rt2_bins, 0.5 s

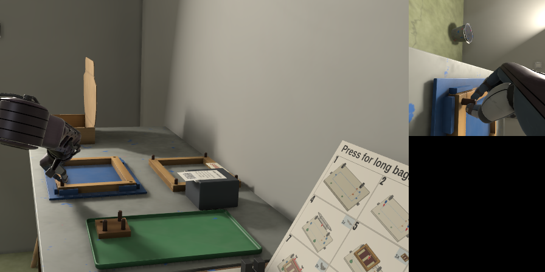R 393 62 48, 38 45 -81, -74 67 4, 0, tips 13 31 104, 13 49 105, 6 38 52, -9 36 47, -18 35 43. Base. Camera 456 -1288 474, 23 95 -22, 97 -22 5

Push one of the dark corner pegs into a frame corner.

0 128 128 125 128 128 128 255 127 124 130 127 132 130 128 128 128 128 128 128 128 128 128 128 128 128
